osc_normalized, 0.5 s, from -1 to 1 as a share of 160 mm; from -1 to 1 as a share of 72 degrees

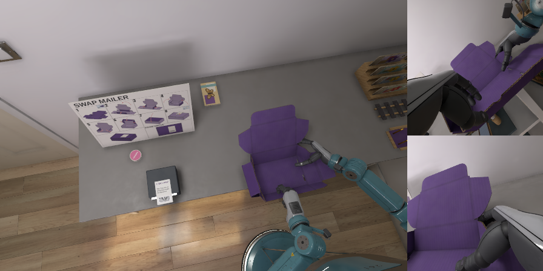R 544 -101 831, 20 83 -52, 96 -26 -5, 82, tips 15 -2 124, 21 95 126, 4 95 125. L 397 42 878, 32 -4 -94, -94 13 -33, 26, tips 15 -21 124, 22 -62 126, 2 -62 125. Base. Camera 386 373 1812, 34 -11 -93, -31 -95 0

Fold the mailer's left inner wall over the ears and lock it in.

[0.000, 0.000, 0.000, 0.000, 0.000, 0.000, -0.71, 0.000, 0.000, 0.000, 0.000, 0.000, 0.000, 0.000, 0.000, 0.000, 0.300, -0.072, 0.094, 0.113, 0.119, -0.423, -0.42, -0.001, 0.067, -0.002, -0.001, -0.102, 0.000, 0.012, -0.107, -0.002, 0.000, 0.000, 0.000]
